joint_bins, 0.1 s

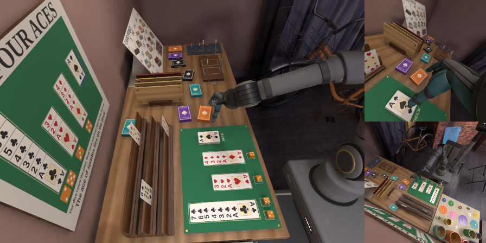R joints 95 23 78 112 110 -52 -66, 447 -264 976, 32 0 -95, 0 -100 0, 55, tips 13 -7 104, 13 86 105, 5 36 62. Torso joints 494. Base. Camera 560 235 1524, 1 -64 -77, -100 4 -4

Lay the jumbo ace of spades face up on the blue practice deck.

130 127 130 128 129 128 127 174 128 128 128 128 128 128 128 128 128 128 128 128 128
